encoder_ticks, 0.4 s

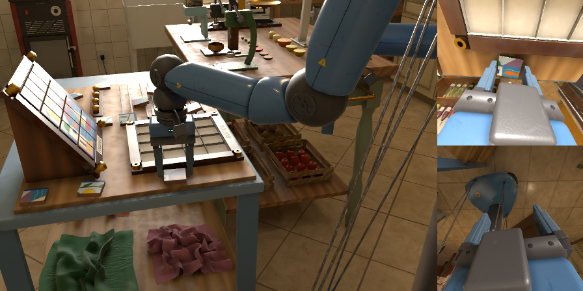R joints 3 -40 129 0 -89 -3, 192 -222 939, 0 0 -100, 0 -100 0, 94. L joints -15 10 83 0 -93 -47, 486 107 916, 0 1 -100, -88 -47 0, 56. Torso joints 845. Base. Camera 91 830 1399, 33 -82 -46, -93 -36 -1
2083,1593,3511,2048,1040,2013,94,1875,2167,2988,2044,986,1518,56,845,0,0,2048

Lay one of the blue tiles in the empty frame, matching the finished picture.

2083,1593,3511,2048,1040,2013,94,1875,2169,2973,2044,1000,1517,46,845,0,0,2048
